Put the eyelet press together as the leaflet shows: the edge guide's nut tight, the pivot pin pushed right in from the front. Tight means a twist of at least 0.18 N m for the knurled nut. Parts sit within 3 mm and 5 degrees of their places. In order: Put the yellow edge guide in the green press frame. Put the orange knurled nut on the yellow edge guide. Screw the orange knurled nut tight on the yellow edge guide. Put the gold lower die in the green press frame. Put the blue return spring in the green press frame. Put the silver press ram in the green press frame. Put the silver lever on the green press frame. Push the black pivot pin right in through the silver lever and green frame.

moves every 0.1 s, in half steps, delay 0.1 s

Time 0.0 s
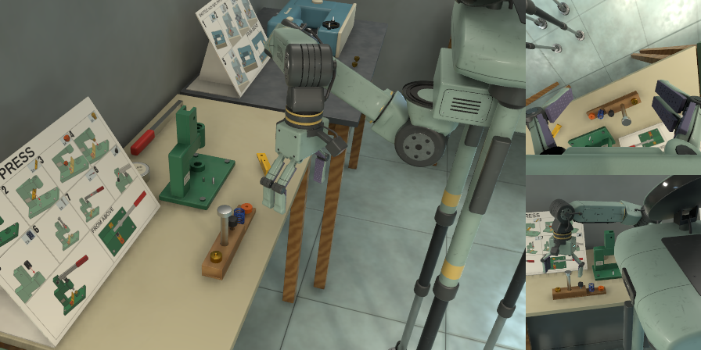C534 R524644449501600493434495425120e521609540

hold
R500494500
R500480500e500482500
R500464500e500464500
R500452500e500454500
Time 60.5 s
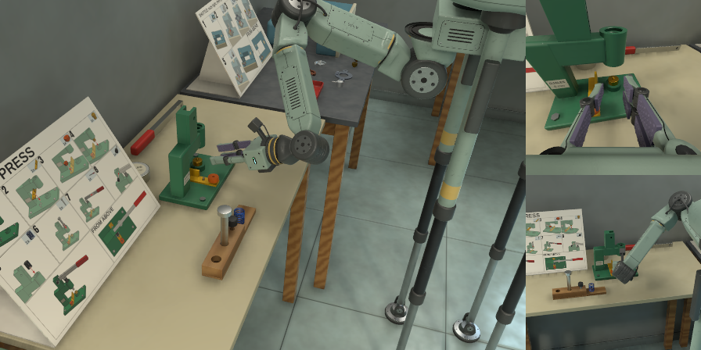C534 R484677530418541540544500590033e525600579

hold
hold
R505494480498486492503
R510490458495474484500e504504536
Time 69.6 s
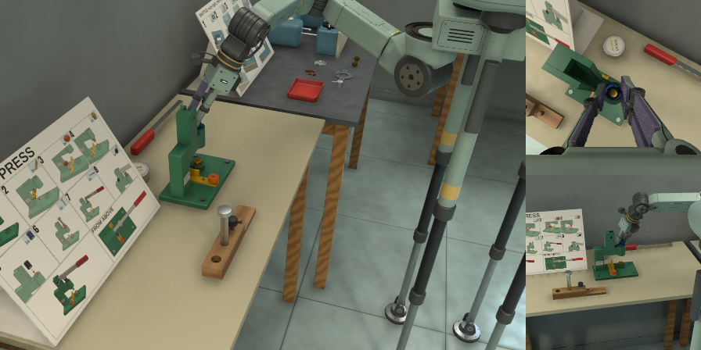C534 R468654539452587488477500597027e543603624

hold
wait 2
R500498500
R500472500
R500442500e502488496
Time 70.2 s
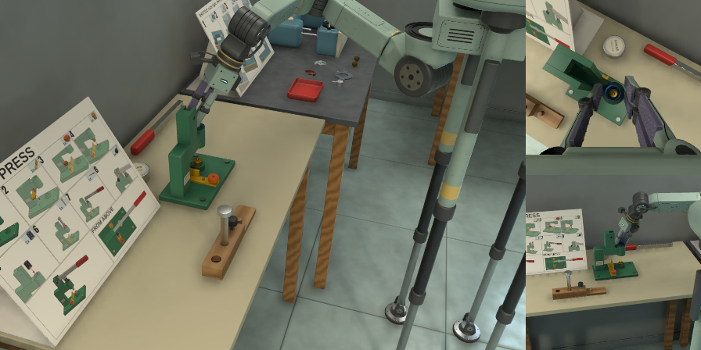C534 R467654539452587488477500597036e543603624

R502450500e500496498
hold
hold
R500500498
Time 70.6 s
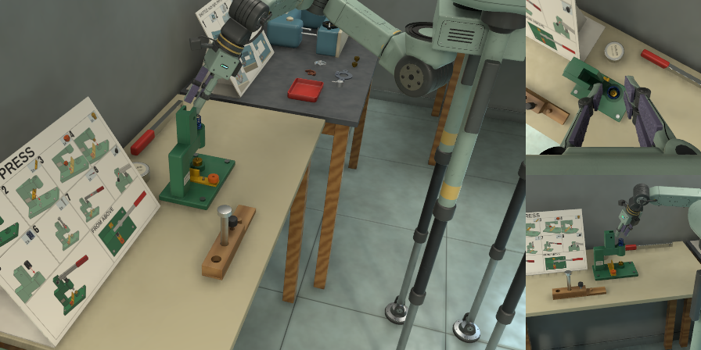C534 R468645539452587488477501597036e543602623

hold
hold
hold
hold
R531506471500496500506
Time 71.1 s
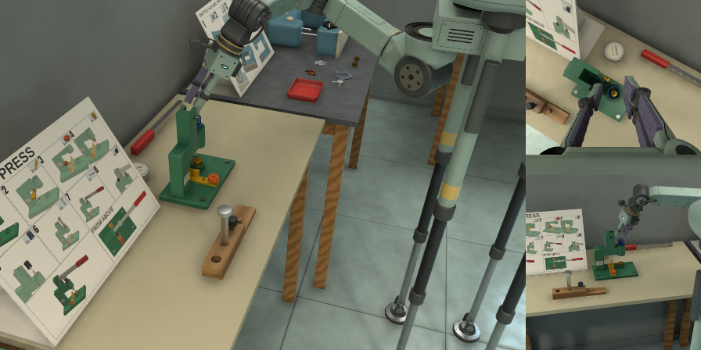C534 R468645539452587488477500597036e543602623

R563512443500492500500
R577514425500490500500
R573514427500492500500e475510475
R563516427500490500500e463530468
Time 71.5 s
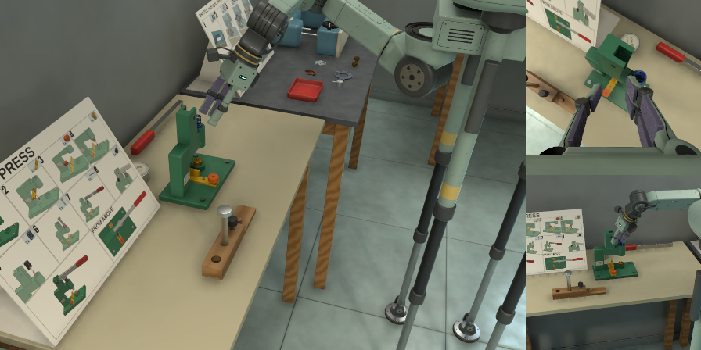C534 R480648527452587486472500596041e542600621

R556518422500490500500e462518454
R544518416500492500500e465500442
R538516408500490500500
R528516407500490500500
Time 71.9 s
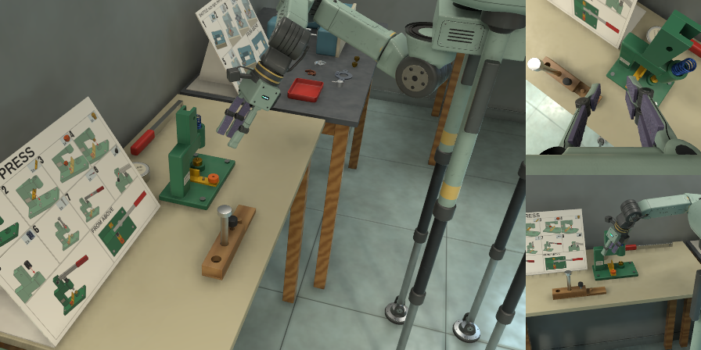C534 R491651509453586483466500594042e534603611

R522516403500490500500
R512518402500492500500
R502516406498492500500
R490514405498490500500
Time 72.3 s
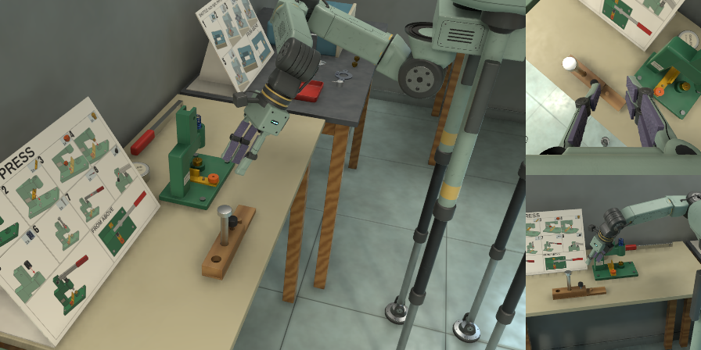C534 R495655488454587480459499591042e527602593

R480514405500490500500
R474514405500490500500
R476514413498492502500
R482508445498494502500
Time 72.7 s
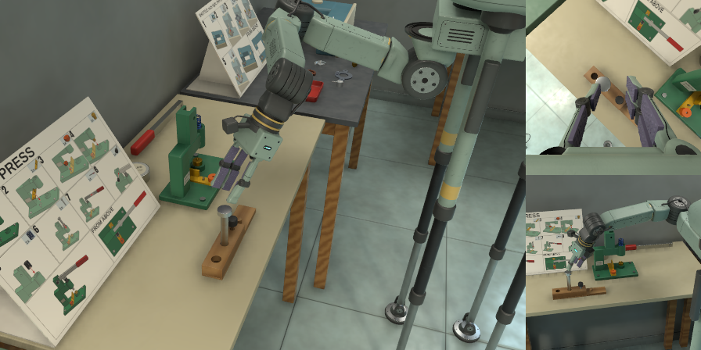C534 R491658468456587477453499588042e522605574

R493502482
hold
R500500502
hold
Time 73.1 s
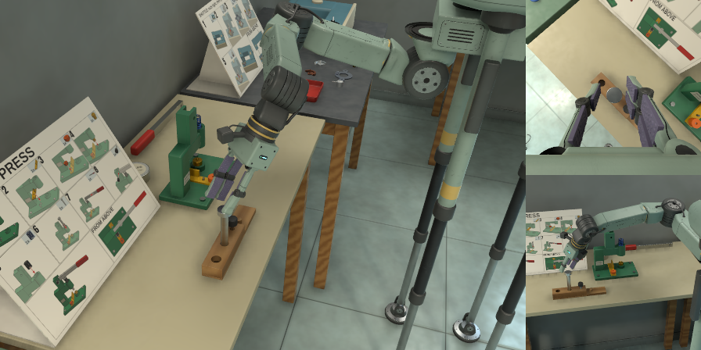C534 R489659463456587476452500588042e522607568

hold
R498500502
hold
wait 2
R500504502
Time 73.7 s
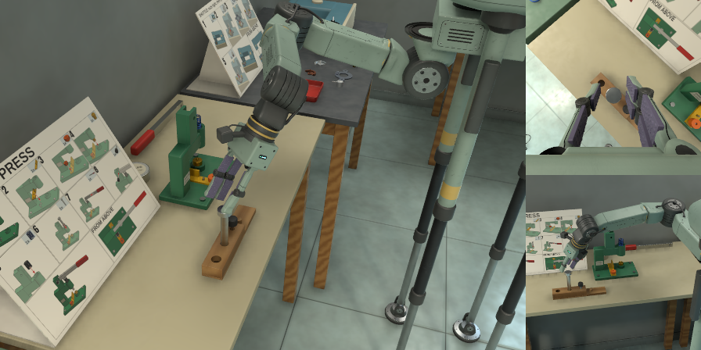C534 R489659463456586476452500587042e522607568

R500508502
R500510500
R500512500
R502512500
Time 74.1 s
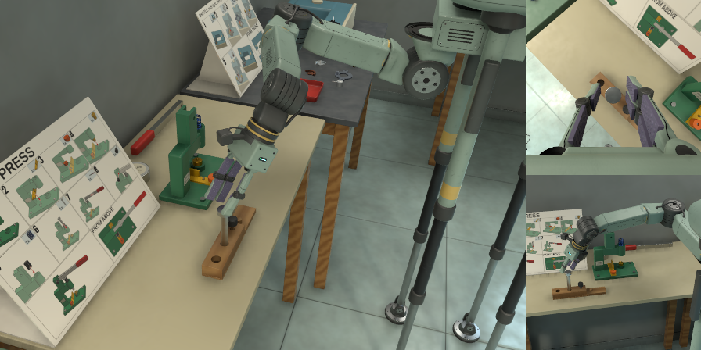C534 R489661463456586476452500588042e521608569

R502512500
R500510500
R500510500
R500512502
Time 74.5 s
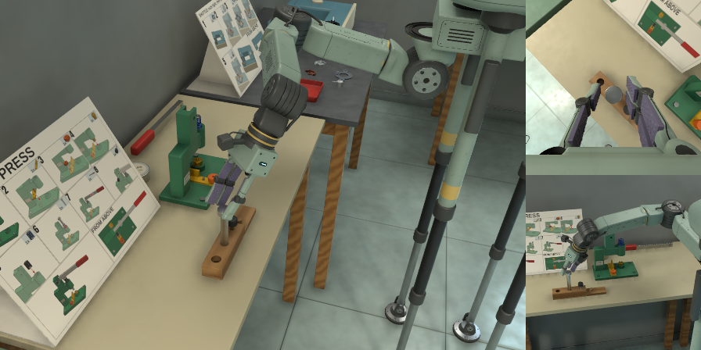C534 R489663463456586476452500587042e521609569

R500510502
R500506500
hold
hold
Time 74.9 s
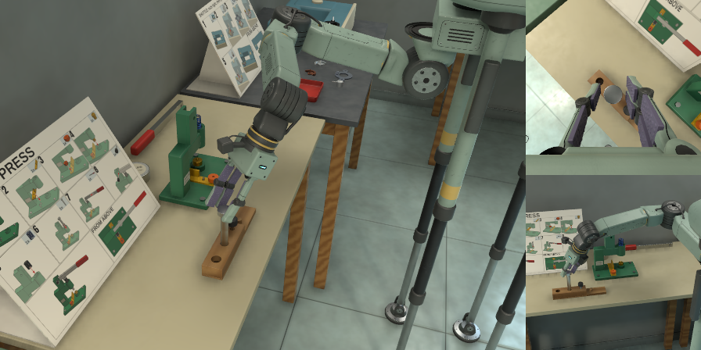C534 R489665464456586476452500588042e521610569

R500500500500500500460
R500500500500500500460
R500500500500500500460
hold
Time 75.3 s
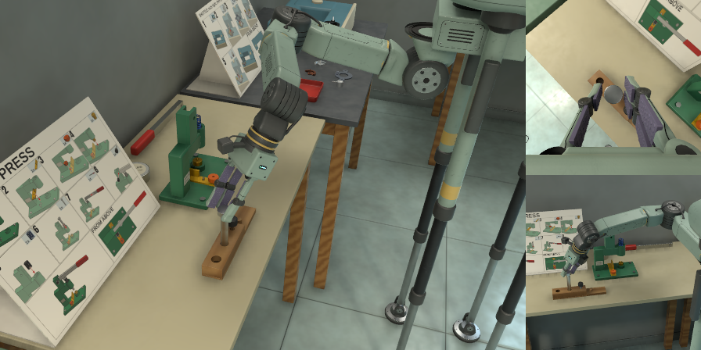C534 R489665464456586476452500588032e521610569

hold
hold
hold
hold
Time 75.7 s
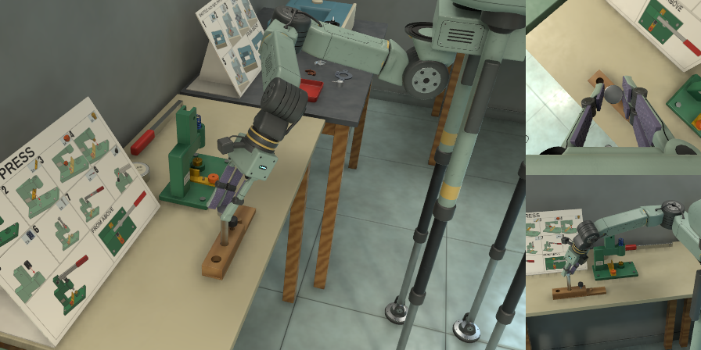C534 R489665464456586476452500588029e521610569

R500480500
R500460500
R500450500
R500454500
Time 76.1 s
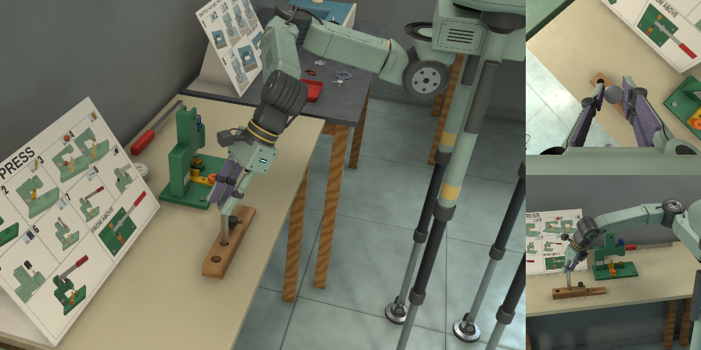C534 R489660464456587476452500588029e521608569

R500470500
hold
hold
hold
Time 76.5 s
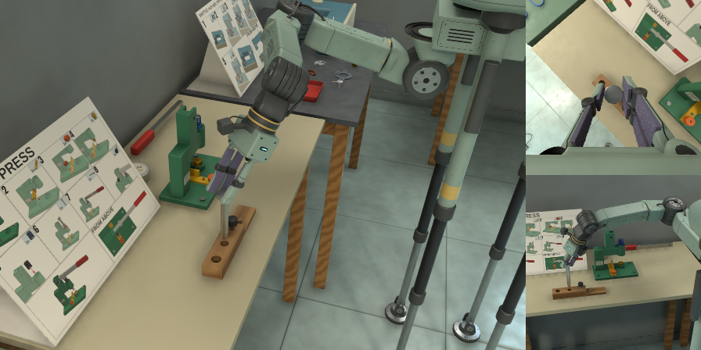C534 R489655464456586476452500588029e522605569

R511460513500502500500
R523418525500504500500e511468519
R529400531500504500500e507480518
R527402531500504500500e505486514
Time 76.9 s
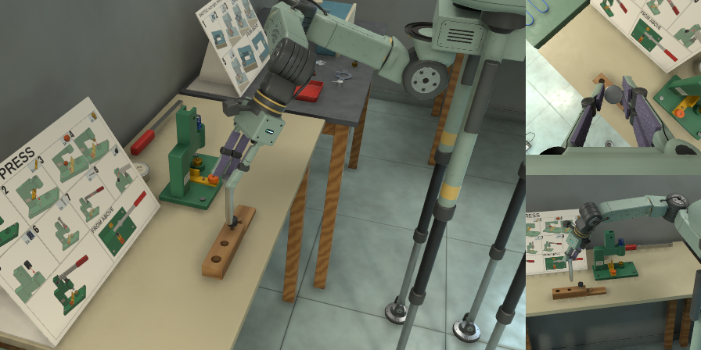C534 R492644467455586476453500588029e523602571

R527404531500504500500e502496508
R527404533500506500500e506484506
R520412539
R512424545500504500500
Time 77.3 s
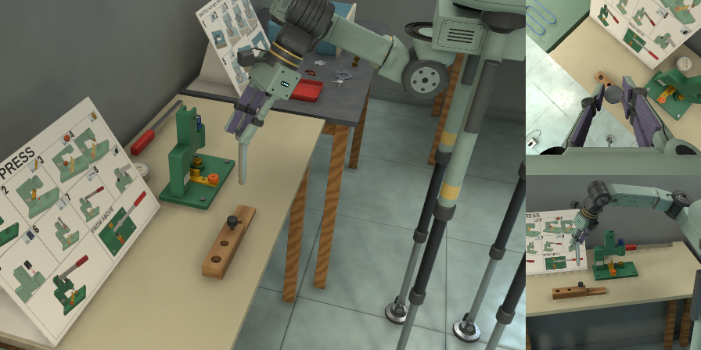C534 R498623474455586478456500590029e524599573

R501446560500504500500
R489466576502506500500
R478482587
R474492597500504500500
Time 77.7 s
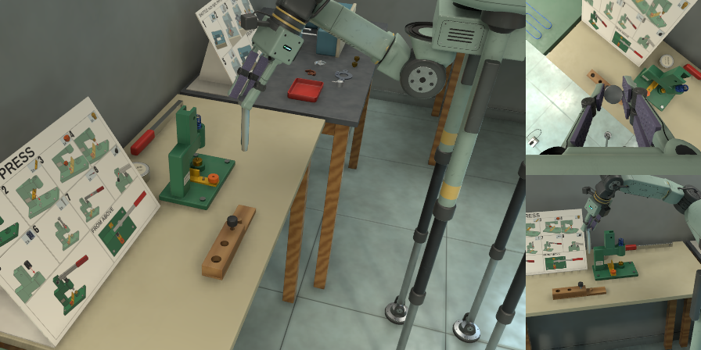C534 R497613488454586479459500591029e528594582

R472498599500504498500e512526581
R470500599500504498500e520516579
R470500597500504500500e528510579
R470500599502506500500e529514575
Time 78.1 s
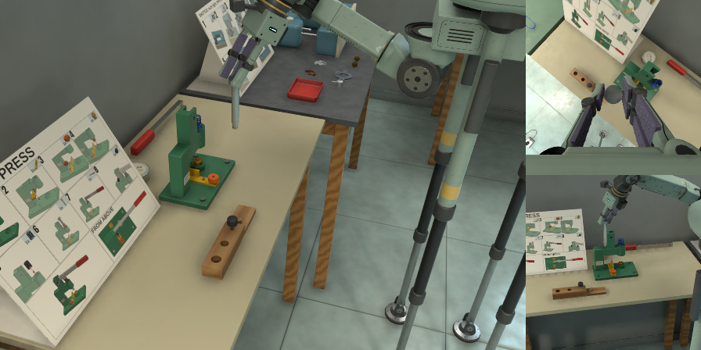C534 R491613509454586480461500592029e531598600

R466502595502506500500
R458504586
R447510576500504500500
R437514561500504500500
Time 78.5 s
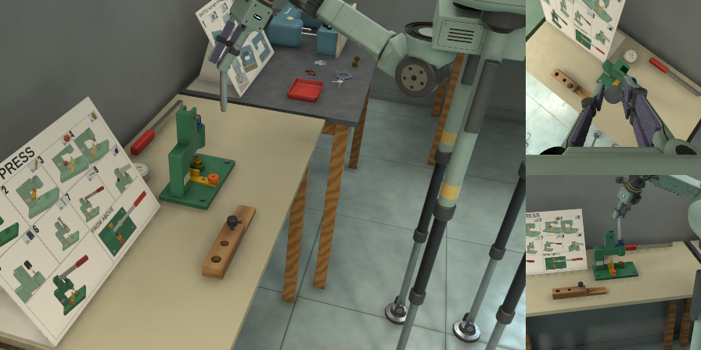C534 R483614529453586482464500593029e537602615

R424522547500506500500
R422526533
R449530518
R482530505e494524504
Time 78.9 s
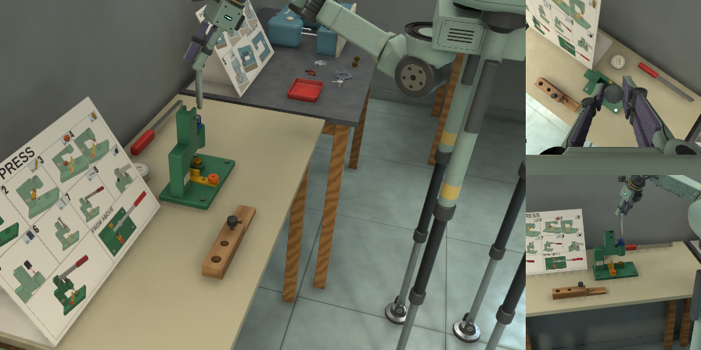C534 R467619539453587483467500594029e537606618

R500518500
hold
hold
hold
hold
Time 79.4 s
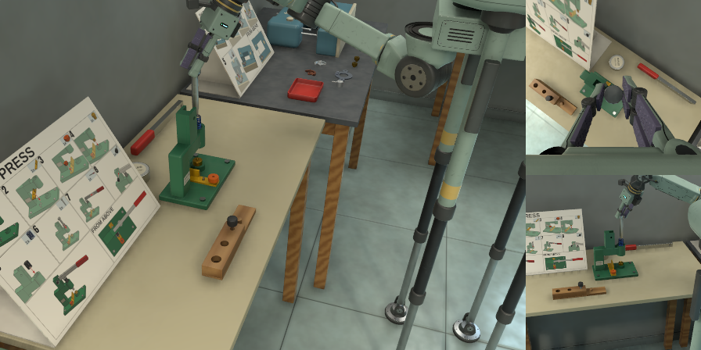C534 R467622539453586483467500594029e537610619

hold
R502498498
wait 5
R500502500
R500506500
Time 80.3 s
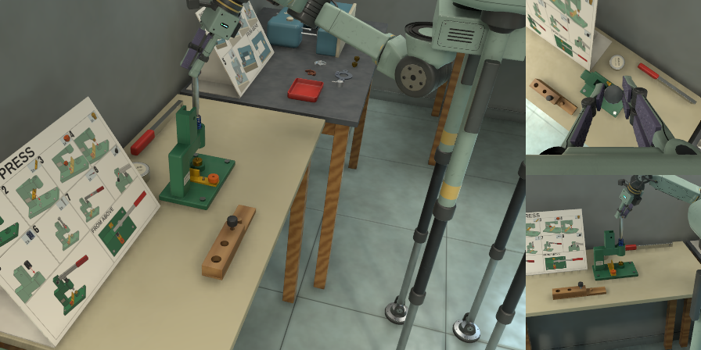C534 R467622539453586483467500594029e537610619

R500510500
R500510500
R500510500
R500510500
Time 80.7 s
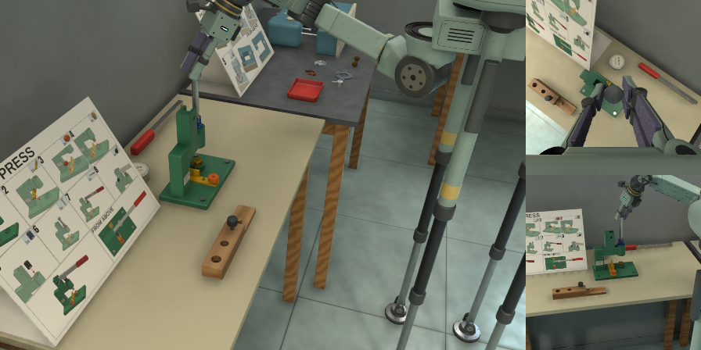C534 R467624539453586483467500594029e537611619

R500510500
R502510500
R502510500
R500510500
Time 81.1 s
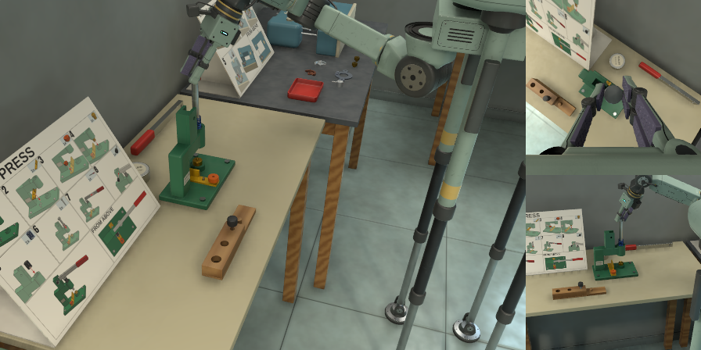C534 R467627539453586483467500594029e537612620

R500510500
R500510500
R502510500
R502510500
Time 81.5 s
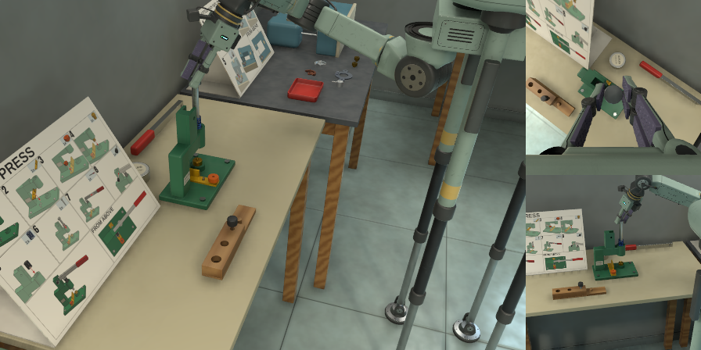C534 R467629539453586483467500594029e537613620

R500510502
R500510502
R500510500
R500510500
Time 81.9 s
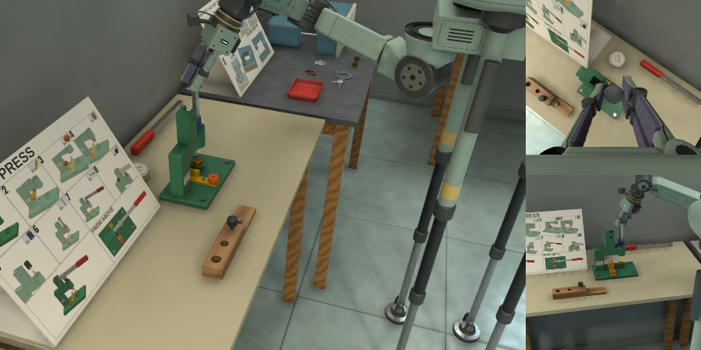C534 R467632539453586483467500594029e537615621

R500510500
R500510500
hold
hold
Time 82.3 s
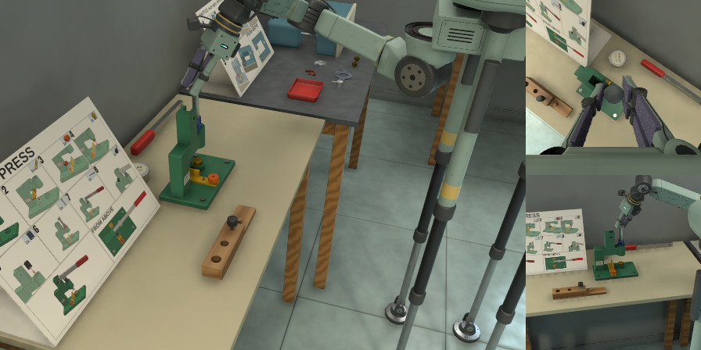C534 R467634539453586483467500594029e537616622

R502498500
hold
R500502500
R500518500
R500536500
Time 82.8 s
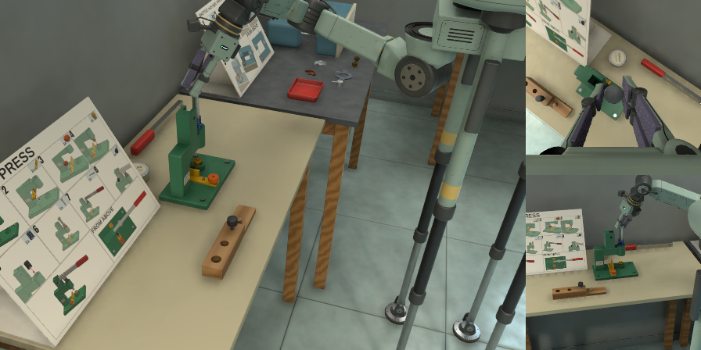C534 R467635539453586483467500594029e537616622

R500542500
R500542500
R502538500
R502536500
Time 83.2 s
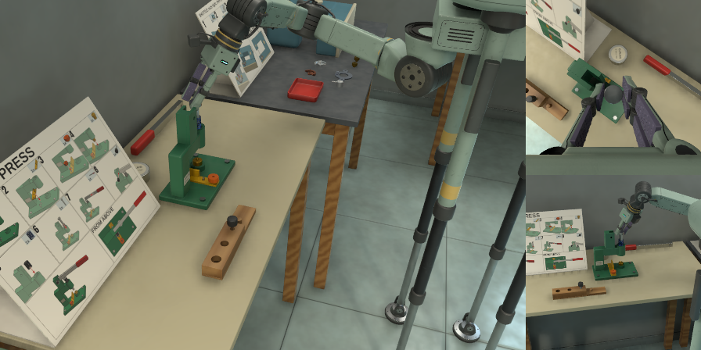C534 R467644539452586483467500594029e537621623

R500528500
R500520500
hold
R500502500
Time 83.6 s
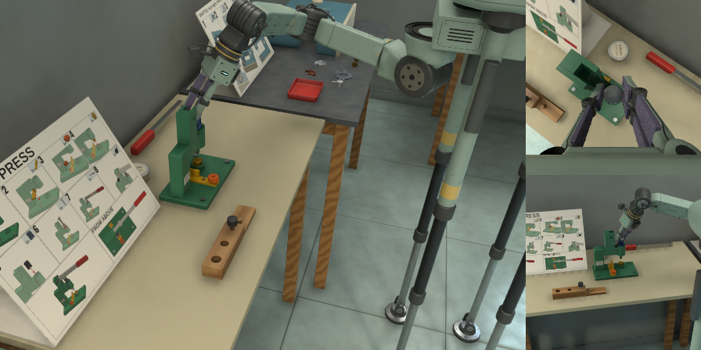C534 R467650539453586483467500594029e538624624

hold
hold
R502500500500500500515
R502500500500500500509
hold
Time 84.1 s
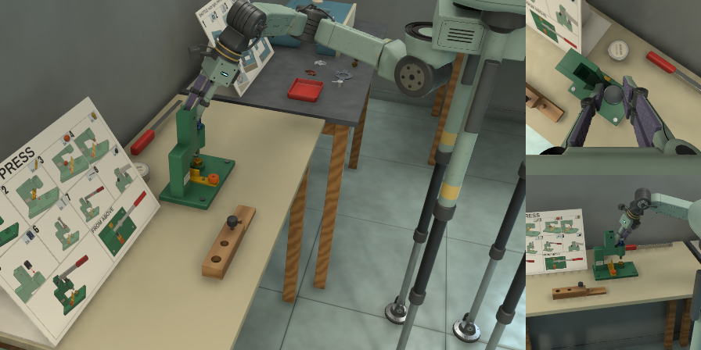C534 R467650539453586483467500594033e538624624

hold
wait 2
R500496500
R500472500
R500448500
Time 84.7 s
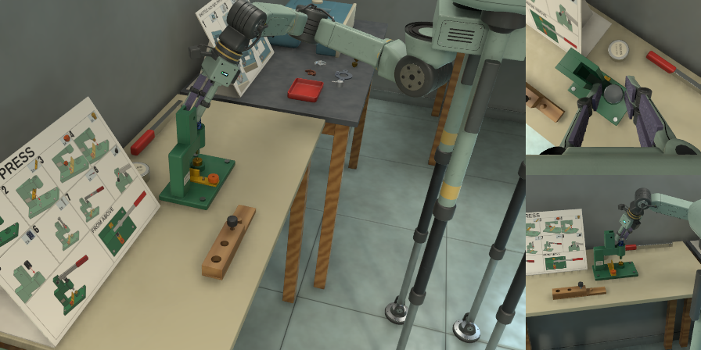C534 R467650539453586483467500594038e538624624

R500460500
hold
hold
hold
